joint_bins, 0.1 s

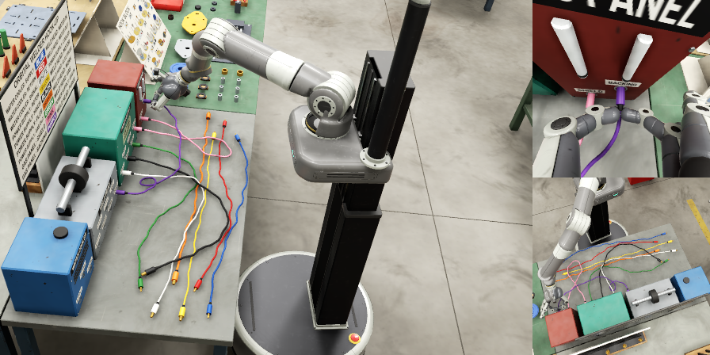R joints 29 77 -35 79 -49 -50 156, 616 -540 82, 63 -21 -75, -15 -98 14, 1, tips 0 -14 159, 30 108 171, 0 10 161, -30 106 171. Torso joints 921. Base. Camera 464 1417 1490, -12 -73 -67, -99 8 9

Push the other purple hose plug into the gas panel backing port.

128 129 128 127 127 129 129 0 128 128 128 128 129 127 128 128 128 128 127 129 128 128 128 128
